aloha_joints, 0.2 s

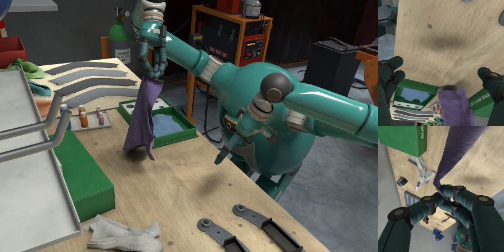R joints 141 56 -59 82 -69 92 52, 520 -22 316, 28 45 -85, -90 -18 -39, 0, tips 0 -3 142, 12 6 145, -12 3 144. L joints 145 100 -88 123 -53 80 70, 401 212 151, 10 -35 -93, 97 26 0, 109, tips 0 64 146, 12 -62 147, -12 -62 147. Torso joints 374. Base. Camera 978 697 654, -56 -66 -51, -79 61 7
[2.535, 1.742, -1.544, 2.141, -0.918, 1.404, 1.222, 0.87, 0.000, 0.064, 0.146, 0.012, -0.062, 0.147, -0.012, -0.062, 0.147, 2.452, 0.986, -1.024, 1.439, -1.212, 1.598, 0.907, 0.00, 0.000, -0.003, 0.142, 0.012, 0.006, 0.145, -0.012, 0.003, 0.144, 0.374, 0.000, 0.000, 0.000]

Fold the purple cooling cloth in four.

[2.531, 1.743, -1.547, 2.143, -0.920, 1.399, 1.221, 0.87, 0.000, 0.064, 0.146, 0.012, -0.063, 0.147, -0.012, -0.063, 0.147, 2.467, 1.016, -1.016, 1.475, -1.228, 1.514, 0.980, 0.00, 0.000, 0.001, 0.140, 0.012, -0.001, 0.142, -0.012, -0.001, 0.142, 0.375, 0.000, 0.000, 0.000]
